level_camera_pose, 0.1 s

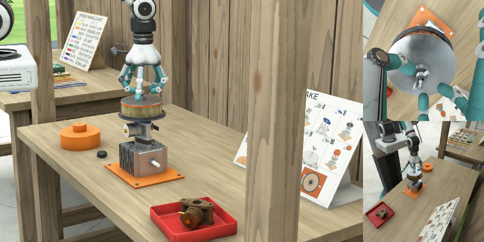R -113 397 1685, 0 100 0, 97 0 23, 46, tips 0 -31 134, 108 -35 133, 18 25 134, -18 25 134, -108 -35 134. Base. Camera 1395, 0 28 96, 100 0 0
R472599671500600500597500523046t500500500i500500500m500500500r500500500l500500500 B500500500

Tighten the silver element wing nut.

R472599671500600500597500523066t500490510i503499497m507510512r493509511l497499496
